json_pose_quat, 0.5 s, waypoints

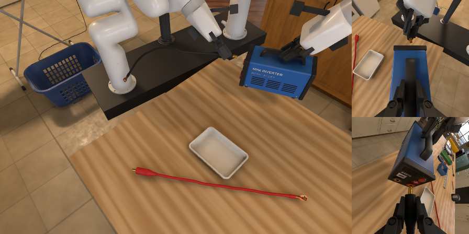R 393 -58 1011, 77 19 -61, 59 -57 57, 20. L 548 48 1059, -48 -34 -81, -58 82 0, 20. Camera 840 -497 1492, -52 29 -80, 54 84 -5
{"right": {"position": [0.393, -0.058, 1.011], "rotation": [0.120, 0.779, 0.446, 0.424], "gripper": 0.020}, "left": {"position": [0.548, 0.048, 1.059], "rotation": [0.297, 0.287, -0.906, 0.095], "gripper": 0.020}}

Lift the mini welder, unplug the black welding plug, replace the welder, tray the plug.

{"right": {"position": [0.453, -0.163, 1.069], "rotation": [-0.060, 0.797, 0.483, 0.357], "gripper": 0.000}, "left": {"position": [0.532, 0.027, 1.062], "rotation": [0.292, 0.313, -0.898, 0.099], "gripper": 0.000}}
